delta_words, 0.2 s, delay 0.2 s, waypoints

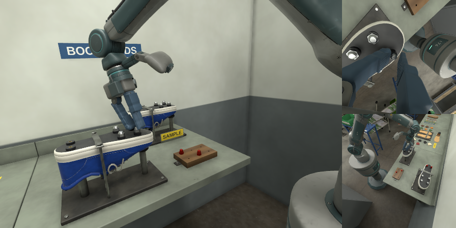R -106 153 493, 29 95 -15, 84 -32 -43, 20. Camera 353, -2 25 97, 100 7 0

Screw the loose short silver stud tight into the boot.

R left 1 down 4 away 8 ccw 55
